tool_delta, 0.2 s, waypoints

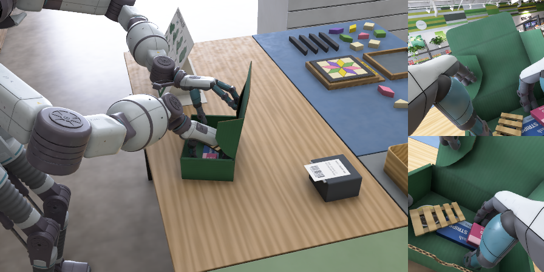R -14 917 1170, 4 99 12, 99 -3 -12, 76, tips 21 9 153, 30 106 155, 6 106 155. L 22 821 1305, 48 79 -37, -82 56 13, 112, tips 21 9 153, 31 -122 156, 6 -125 155. Base. Camera 941, -2 58 82, 100 4 0

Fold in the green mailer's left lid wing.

R497497514504501501501t500501500i500500500m500502502 L496488517505500500498t500499501i499497499m500500500 B500500500
